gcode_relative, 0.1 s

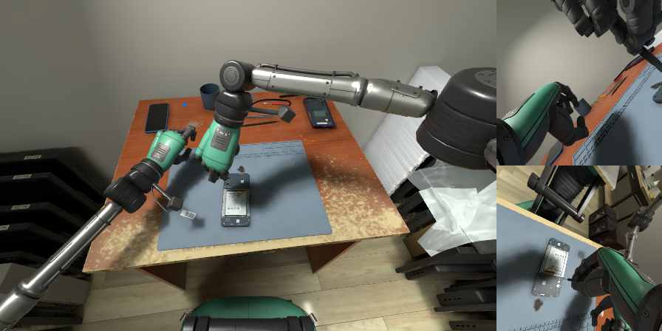R 438 60 850, 22 12 -97, -93 33 -17, 0, tips 16 36 125, 21 47 122, 4 52 123, -9 33 67, -19 34 62. L 555 162 822, 74 -24 -63, -53 37 -76, 11, tips 17 -29 106, 18 -65 108, 7 -44 74, -10 -40 66, -21 -39 60. Base. Head 0 44. Camera 148 0 1258, 60 0 -80, 0 -100 0

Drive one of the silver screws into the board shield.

T2 G91 G1 X0.0 Y0.0 Z0.0 A0.0 B0.0 C0.0 S11.1
